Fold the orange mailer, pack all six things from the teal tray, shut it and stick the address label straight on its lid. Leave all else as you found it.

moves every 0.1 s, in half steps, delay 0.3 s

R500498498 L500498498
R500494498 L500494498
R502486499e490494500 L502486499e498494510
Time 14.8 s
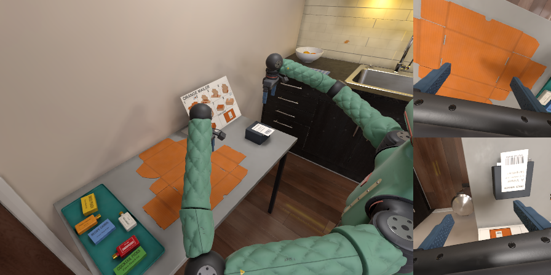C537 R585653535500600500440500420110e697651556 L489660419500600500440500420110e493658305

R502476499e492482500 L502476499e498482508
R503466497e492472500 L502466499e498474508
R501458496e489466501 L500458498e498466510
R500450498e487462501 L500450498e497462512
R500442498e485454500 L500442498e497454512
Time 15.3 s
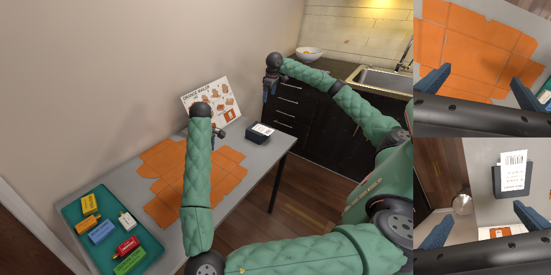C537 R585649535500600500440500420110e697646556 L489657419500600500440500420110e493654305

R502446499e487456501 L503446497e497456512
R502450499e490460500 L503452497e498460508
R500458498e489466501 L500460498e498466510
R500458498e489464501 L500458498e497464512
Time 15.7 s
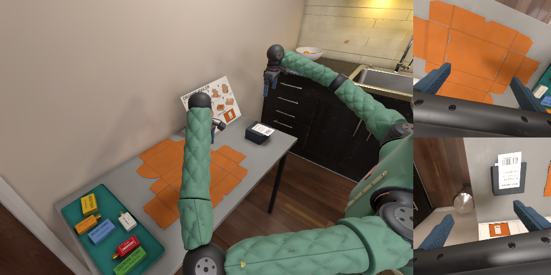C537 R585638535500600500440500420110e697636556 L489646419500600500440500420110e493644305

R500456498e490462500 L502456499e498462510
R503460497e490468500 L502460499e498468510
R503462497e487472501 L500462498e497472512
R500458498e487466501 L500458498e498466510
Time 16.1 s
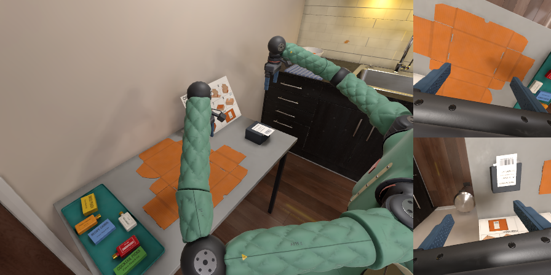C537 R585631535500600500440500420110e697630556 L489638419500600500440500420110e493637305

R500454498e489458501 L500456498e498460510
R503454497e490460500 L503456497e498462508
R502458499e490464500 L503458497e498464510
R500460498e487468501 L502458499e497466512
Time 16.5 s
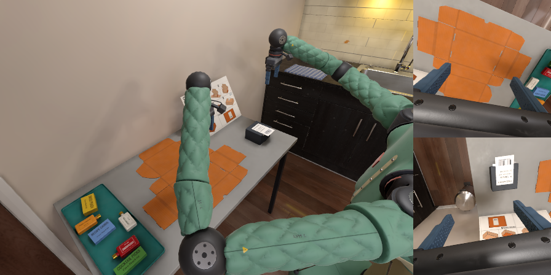C537 R585621535500600500440500420110e697619556 L489628419500600500440500420110e493626305

R500454498e485464500 L500456498e499464512
R500454498e489460501 L500456498e498462510
R503454497e490460500 L500454498e498460510
R503456497e489464501 L502456499e497462512
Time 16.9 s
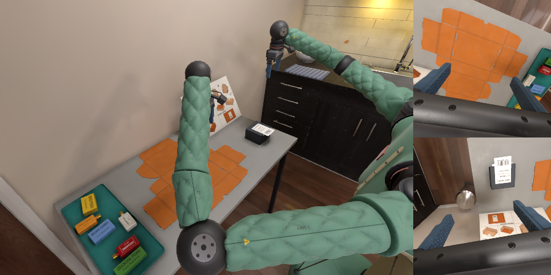C537 R585612535500600500440500420110e697610556 L489620419500600500440500420110e493617305

R500456498e487464501 L503456497e497464512
R500460498e489462501 L503460497e498464510
R501466496e492466500 L500466498e499466506
R503476497e492478500 L500478498e498478508
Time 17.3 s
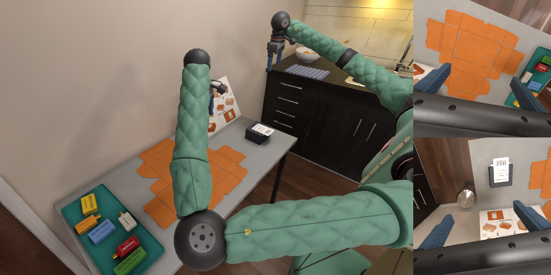C537 R585604535500600500440500420110e697603556 L489612419500600500440500420110e493610305

L502488499
R500494498
hold
hold
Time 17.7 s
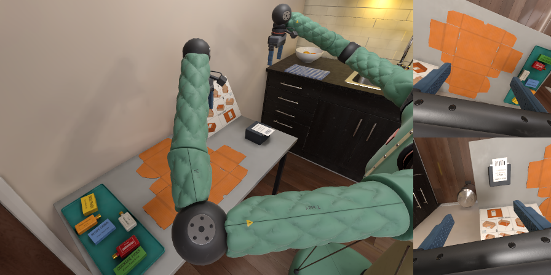C537 R585597535500600500440500420110e698595556 L489605419500600500440500420110e493602304

hold
hold
B500502499
B499507496
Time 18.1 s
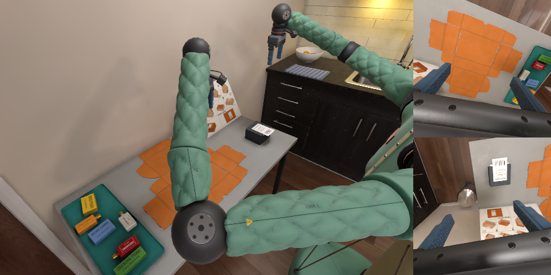C537 R585597535500600500440500420110e698595556 L489605419500600500440500420110e493602304

B497514493
B496521490
B496526486
B495532483
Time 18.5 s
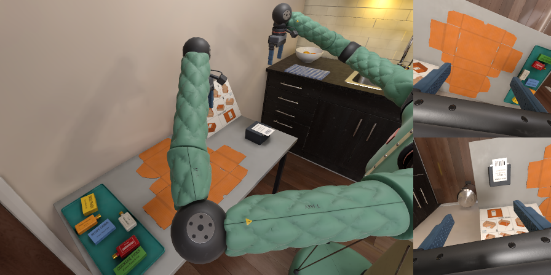C537 R586597535500600500439500421110e698595552 L489605420500600500439500421110e491602304

B493539480
B493544478
B492549475
B491554472
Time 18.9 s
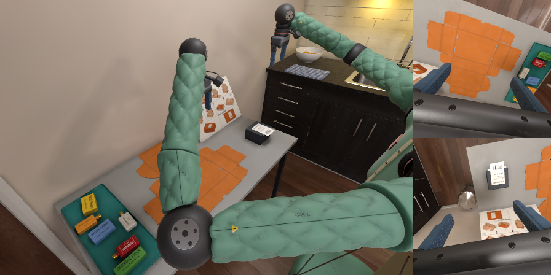C537 R587597528500600500436500423110e700595543 L486605417500600500436500423110e485602301

B491557471
B491560470
B491562468
B490564467
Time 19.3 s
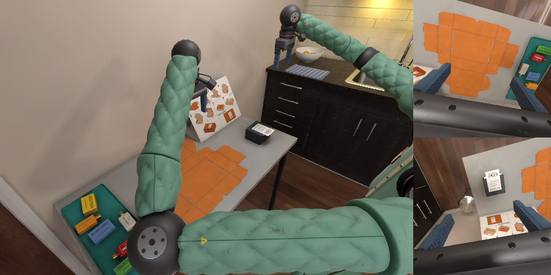C537 R590597514500600500430500429110e705595516 L480605412500600500430500429110e466602296

B490566467
B490566466
B490566466
B490564467
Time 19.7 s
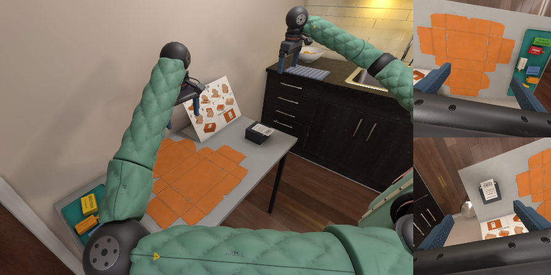C537 R592597498500600500423500436110e706595488 L472605407500600500423500436110e447602294

B490563468
B490561469
B491556471
B492554472
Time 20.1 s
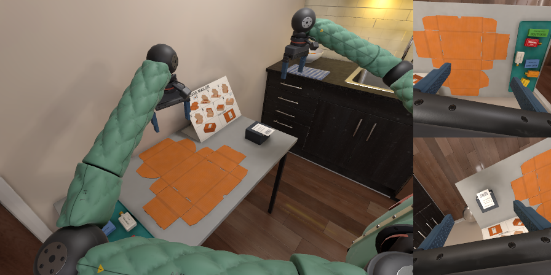C537 R592597482500600500418500443110e705595467 L464605403500600500418500443110e432602293

B492551474
B493545477
B494540480
B494534483
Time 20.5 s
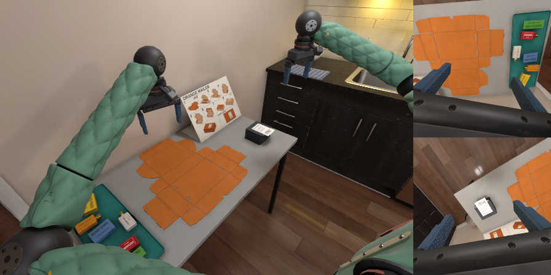C537 R591597467500600500413500451110e702595441 L456605400500600500413500451110e414602293

B495528485
B497522488
B498515492
B498508496
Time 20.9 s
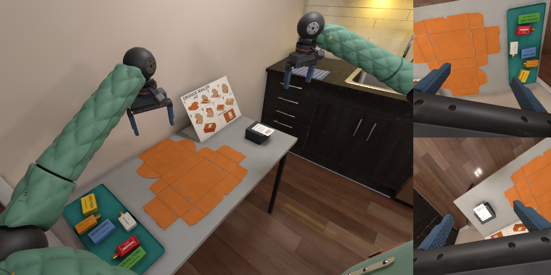C537 R588597456500600500410500457110e698595421 L449605397500600500410500457110e400602294

hold
hold
hold
hold
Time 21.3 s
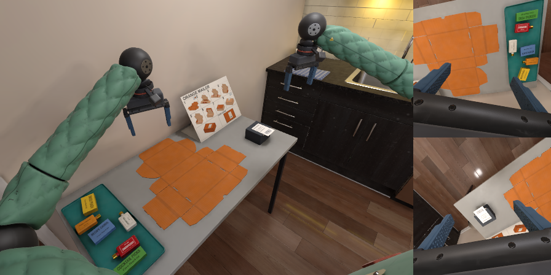C537 R588597453500600500409500459110e697595417 L448605397500600500409500459110e397602295

hold
hold
hold
L500498498
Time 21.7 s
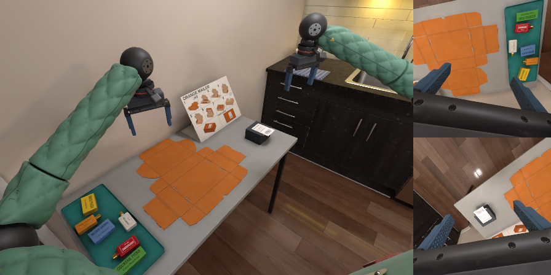C537 R588597453500600500409500459110e697595416 L448605397500600500409500459110e397602294

L501498502502504500500
L505500505506506501500
L506500510508508500500
L505502514510510500500e502498509
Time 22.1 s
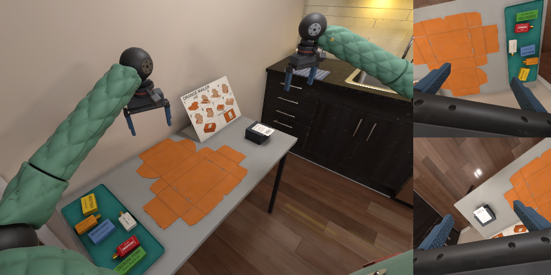C537 R588597452500600500409500459110e697595416 L448605397500600500409500459110e397603295

L506502516512514501500e501496504
L508500518514516503500e502498507
L508502525516518504500e502504509
L509502529519522505500e502504507
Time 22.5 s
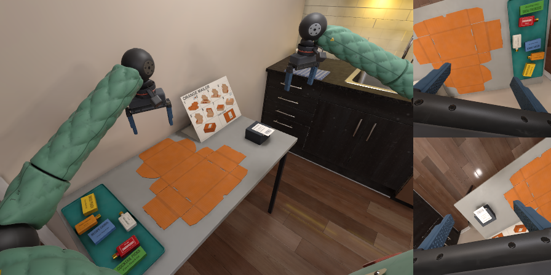C537 R588597453500600500409500459110e697595416 L449606400500600505406502465110e397602294

L511500532521526505500e502502507
L512498534523528508500e502502507
L514496536524530510500e502500507
L515496539528534511500e500502500
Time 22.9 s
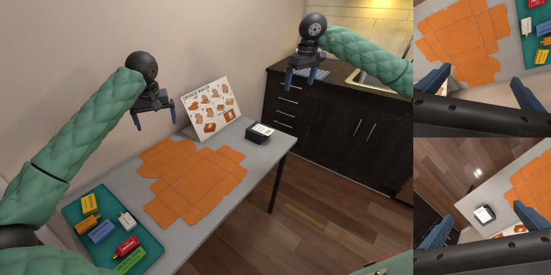C537 R588597453500600500409500459110e697595416 L451607407498598519402502481110e397601294

L515490541530536514500
L516488541531538518500e501504504
L520484542532540520500e500496500
L524482543535544525500e500496500
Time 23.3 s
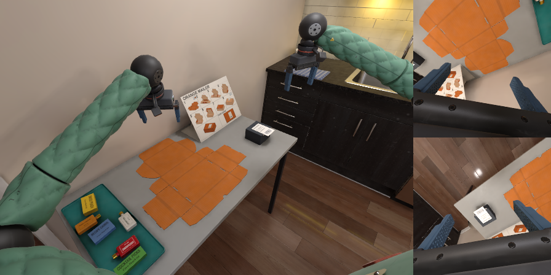C537 R588597452500600500409500459110e697596417 L454606416498593538400496505110e396601293

L527480542536546528500e500504500
L532470539537546532500e500496500
L531470534537546534500e499502498
L528466528538546538500e499500496
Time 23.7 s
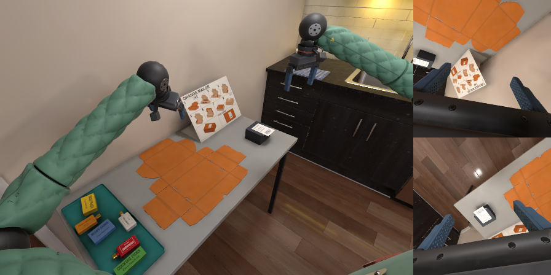C537 R588597452500600500409500459110e697595416 L459604424498582557407478529110e396600292

L518462519537544542500e497500489
L508460510534542546500e496498484
L504456507535540550500e495494480
L505452503538540555500e495498480
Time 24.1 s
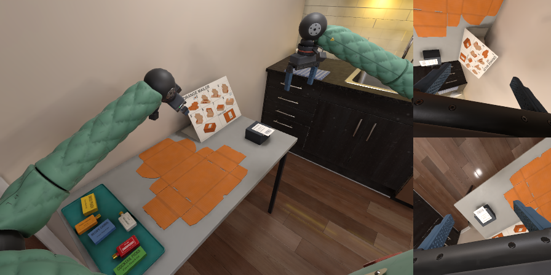C537 R588597453500600500409500459110e697595416 L465598433503564577431445548110e395598289

L504436501543538558500e495492478
L502414500554534565500e494484474
L508414502558530566500e496500484
L513426505557528562500e498508493
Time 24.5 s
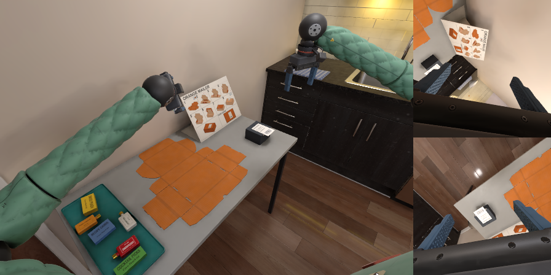C537 R588597452500600500409500459110e697596417 L467589435509543590473414544110e394596284

L522450503552526554500e500518502
L530466497550526554500e499526504
L538476489548528555500e500520506
L545490478546528557500e500524506
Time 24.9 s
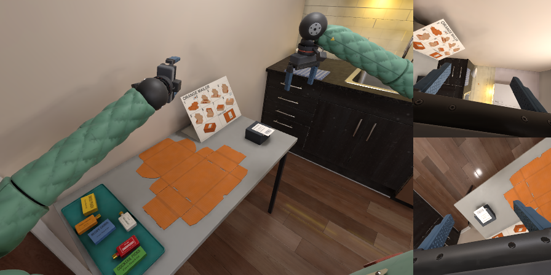C537 R588597452500600500409500459110e697596417 L469571436521506598530405500110e392595278

L549504471543528558500e502524509
L552516466541528560500
L550536463538530563500
L547548460534530562500e500520506
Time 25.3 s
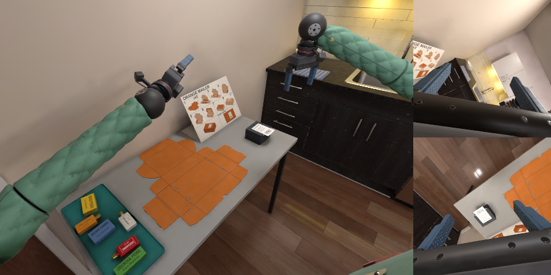C537 R588597453500600500409500459110e697595416 L478567433543486589562432460110e392598276

L544564457533532564500
L540580456529532565500
Re488502505 L532590456525532564500e502518509
Re488500505 L521598458523532564500e502524509
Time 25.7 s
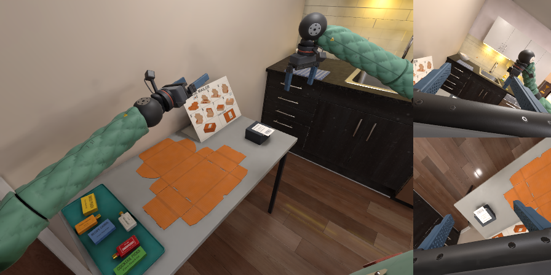C537 R588597452500600500409500459110e697595416 L487574426564487575571474435110e391600275

L508606459519532563500e503522511
Re488502505 L496610458515532562500e502516507
Re488504505 L485612459512530561500e502518507
L477610461512530561500e502516509
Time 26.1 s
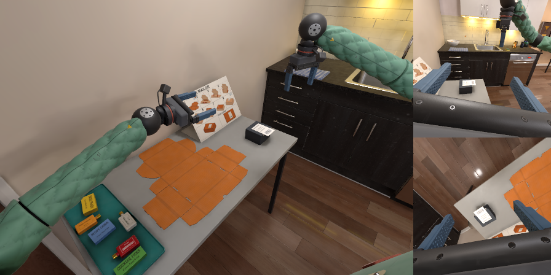C537 R588597452500600500409500459110e697595416 L494597416583512555550527418110e391604274

L468606463508528558500e502512509
L458604463505526555500e502516507
Re488506507 L451596465501526552500e500514506
L443592465499524551500e503514511
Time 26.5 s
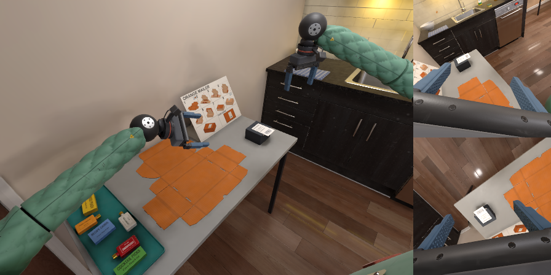C537 R588597452500600500409500459110e697595416 L490622408581545539513551415110e391607272

L440582468498522549500e502516509
L436574469496522549500e503510513
L437564472493518544500e501506511
L437556472494516540500e502508509
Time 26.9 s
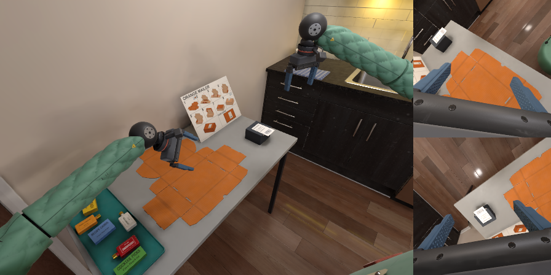C537 R588597452500600500409500459110e697595417 L478644401564573526477550417110e391609271

L436548474493516537500e502512509
L438542474493514535500e504512516
L444534478492512533500e503512513
L450528479493510529500
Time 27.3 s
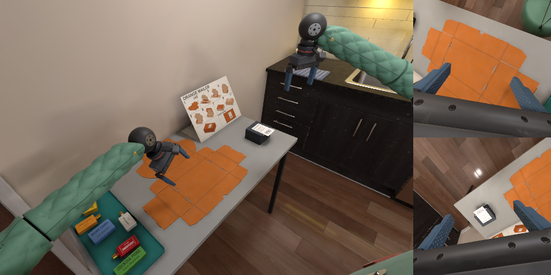C537 R588597452500600500409500459110e697595417 L463658395541590516451536421110e390611270

L453522482494510525500
L459516483492508523500e501508511
L463512484493506521500e503514513
L470510486494506517500
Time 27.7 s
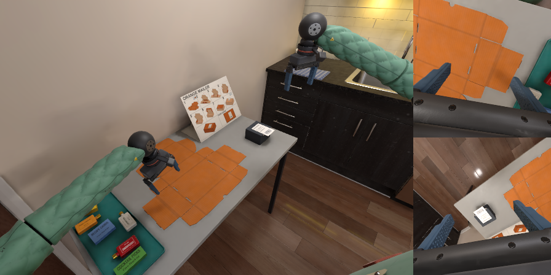C537 R588597452500600500409500459110e697595417 L451666391520598508438519424110e390612269

L476506488497504514500
L482502491498502510500
L487502493498502508500
L495500497
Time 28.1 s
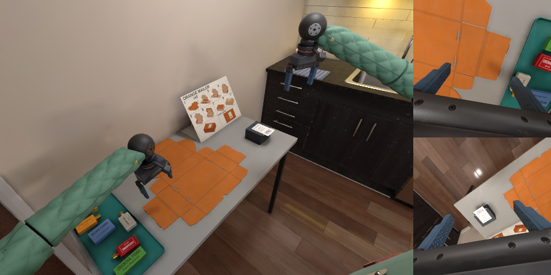C537 R588597452500600500409500459110e697595417 L443669388507600503432507427110e390613269

L499498498
hold
hold
hold
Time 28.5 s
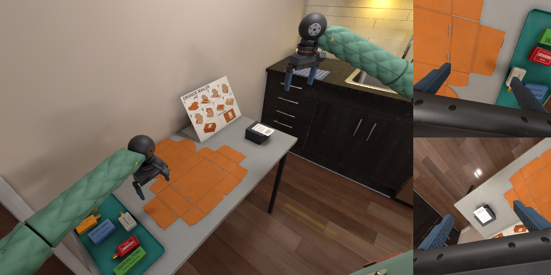C537 R588597452500600500409500459110e697595417 L440670387502600502431503428110e390612269

hold
hold
L501494496
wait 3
L502498499
R499500496500500502500
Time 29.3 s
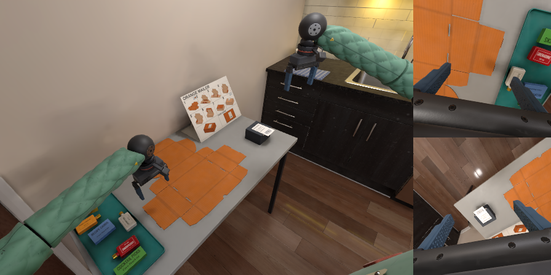C537 R588597452500600500409500459110e697595417 L440670387502600502431503428110e390612269

R495502495497502503500
R491504494495504505500
R486506490492504506500e488500505
R483508487491504510500e491500504
R479508484489506512500e495506503
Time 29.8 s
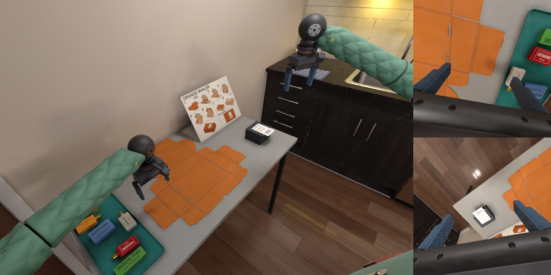C537 R587598452498600498408497460110e697596417 L440670387502600502431503428110e390612269

R475510483486508513500e493508504
R471512483484510515500e493508504
R466512479480512516500e490512506
R463512476477514517500e493510504
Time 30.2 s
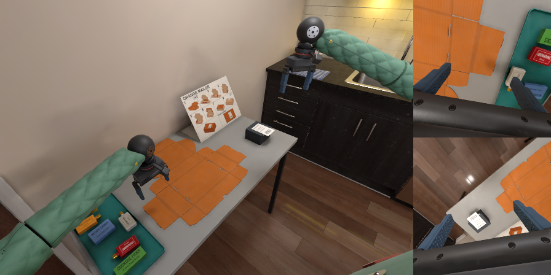C537 R582600449490599490407487465110e697596416 L440670387502600502431503428110e390612269

R461510474473518518500e495510503
R459506473470520519500e495510503
R455502472466522520500e493514504
R453498474464524520500e493512504 Le502502515
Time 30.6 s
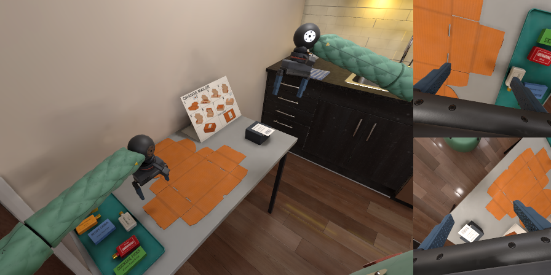C537 R574603445476594475407470479110e698597416 L440670387502600502431503428110e390612269

R451494475460528519500e495512503
R450488479456530520500e495514503 L500496498
R451482483450532518500e497512503 Le503508513
R451480490446536517500e495514503 Le503510513
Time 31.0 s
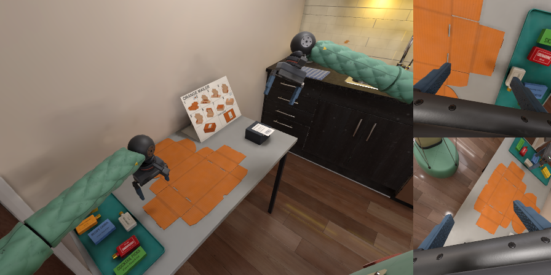C537 R563604440457580458411455506110e698599416 L440670387502600502431503428110e390612269

R451474500440538516500e495516503 Le503508513
R454472511437540513500e493516502 Le503508513
R457470524434542510500e495516505
R460470537430544509500e495518503
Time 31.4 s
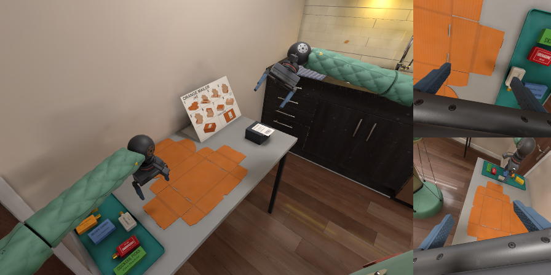C537 R553601438437557447422453542110e699600415 L440670387502600502431503428110e390612269

R462472552426546508500e497514503
R469480564422544507500e495516503
R474486580416546506500e493518504
R477496593413546503500e490516506
